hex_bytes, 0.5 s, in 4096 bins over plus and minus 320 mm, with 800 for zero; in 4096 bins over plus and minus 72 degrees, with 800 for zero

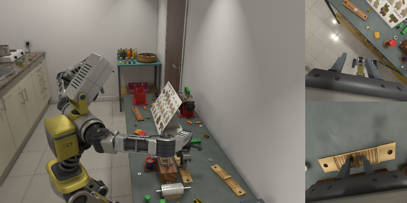R 193 888 995, 0 100 0, 15 0 -99, 34. L -345 578 1374, 23 96 19, 63 0 -77, 57. Base. Camera 911, 1 43 90, 100 -2 0

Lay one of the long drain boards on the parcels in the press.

8007FE806800800800B728008008008008008007C2800800800
